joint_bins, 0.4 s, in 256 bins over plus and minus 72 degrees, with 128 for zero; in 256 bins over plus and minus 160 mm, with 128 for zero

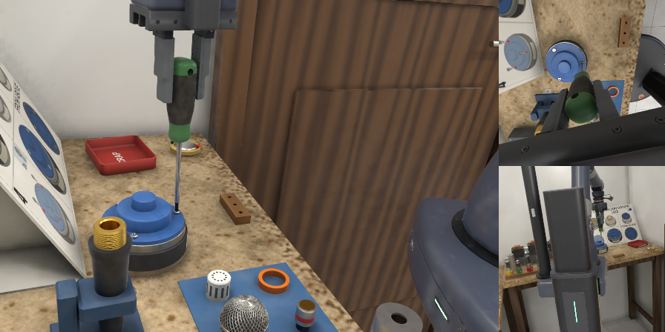R joints 9 26 89 0 65 42, 482 -63 220, 0 0 -100, -77 -64 0, 33. Torso joints 518. Camera 401 496 392, -1 -91 -42, -99 -3 11

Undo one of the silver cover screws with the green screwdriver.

128 128 128 128 128 41 54 128
